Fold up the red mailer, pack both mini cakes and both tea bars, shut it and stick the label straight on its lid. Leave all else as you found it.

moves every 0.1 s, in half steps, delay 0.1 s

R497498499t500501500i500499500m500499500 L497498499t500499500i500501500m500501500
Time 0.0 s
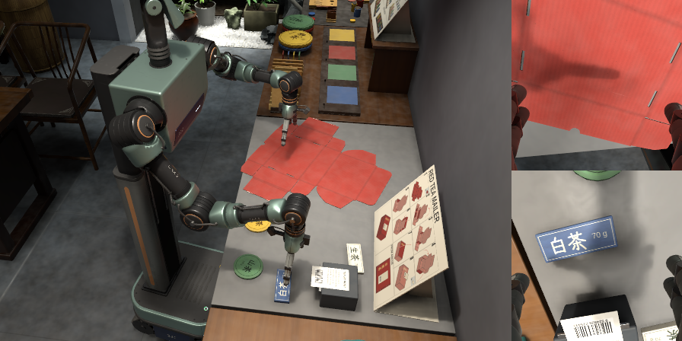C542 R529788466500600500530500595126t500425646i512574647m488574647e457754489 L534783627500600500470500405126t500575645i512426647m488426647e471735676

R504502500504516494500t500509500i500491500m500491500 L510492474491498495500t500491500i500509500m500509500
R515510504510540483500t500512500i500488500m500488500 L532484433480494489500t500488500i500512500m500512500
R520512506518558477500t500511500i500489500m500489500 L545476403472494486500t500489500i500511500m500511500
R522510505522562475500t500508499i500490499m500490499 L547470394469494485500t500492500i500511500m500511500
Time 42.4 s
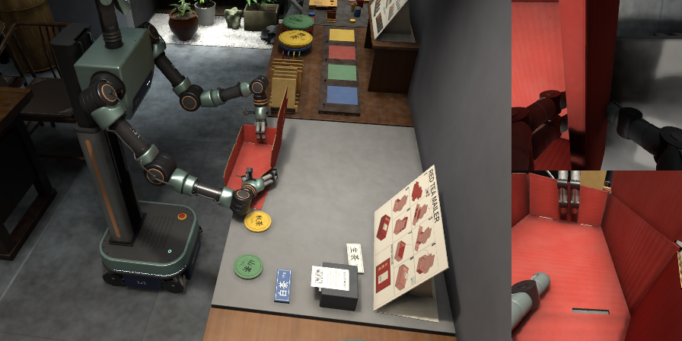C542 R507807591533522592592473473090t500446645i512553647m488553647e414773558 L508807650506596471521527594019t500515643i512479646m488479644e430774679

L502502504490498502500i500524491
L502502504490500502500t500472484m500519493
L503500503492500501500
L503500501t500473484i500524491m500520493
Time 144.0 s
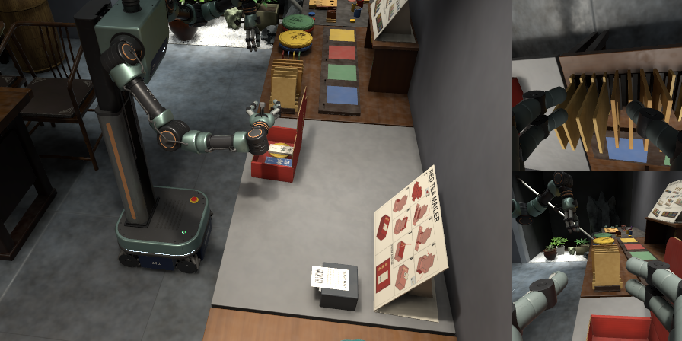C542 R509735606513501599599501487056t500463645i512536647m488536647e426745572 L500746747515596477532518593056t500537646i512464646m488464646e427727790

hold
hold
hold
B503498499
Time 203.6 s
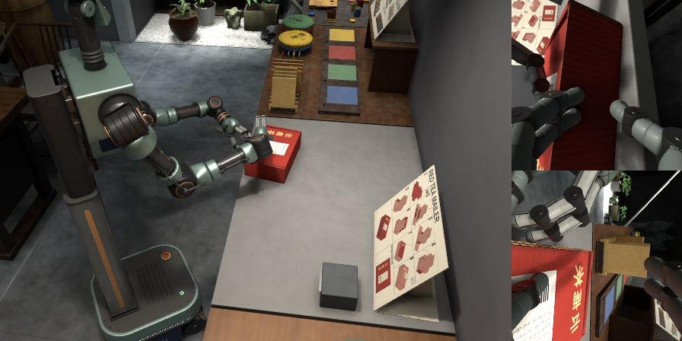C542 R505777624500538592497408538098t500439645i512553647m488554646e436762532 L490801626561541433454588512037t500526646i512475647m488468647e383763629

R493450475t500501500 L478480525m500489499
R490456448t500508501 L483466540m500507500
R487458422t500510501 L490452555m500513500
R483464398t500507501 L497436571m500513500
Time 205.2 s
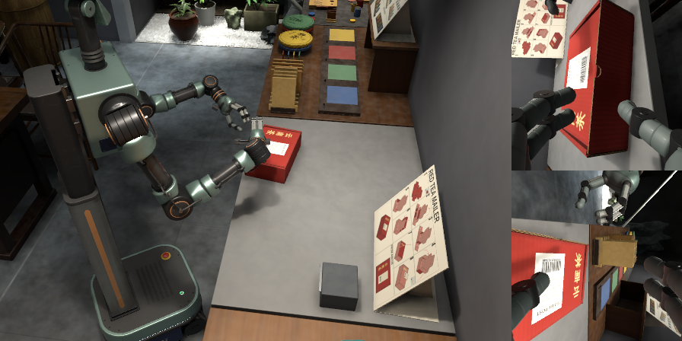C542 R502764599500538592497408538091t500446645i512553647m488554646e435765510 L486785644561541433454588512040t500529645i512472647m488471647e381760643

hold
hold
hold
hold
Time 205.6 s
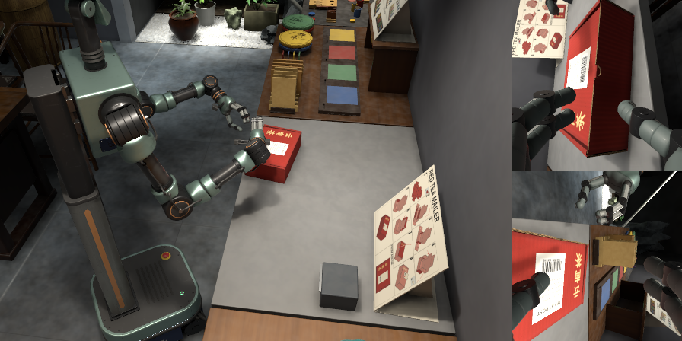C542 R502764599500538592497408538091t500446645i512553647m488554646e435765510 L486785644561541433454588512040t500529645i512472647m488471647e381760643

hold
hold
hold
hold
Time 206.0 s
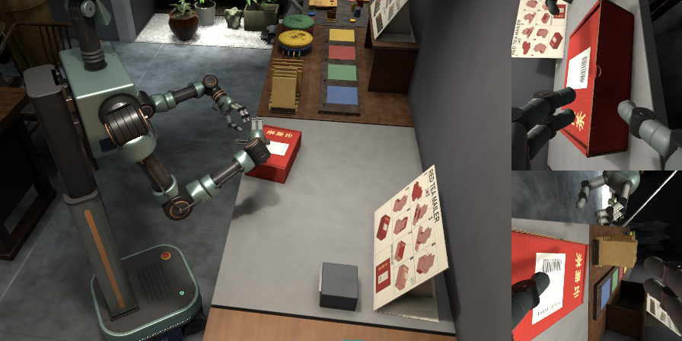C542 R502764599500538592497408538091t500446645i512553647m488554646e435765510 L486785644561541433454588512040t500529645i512472647m488471647e381760643

done
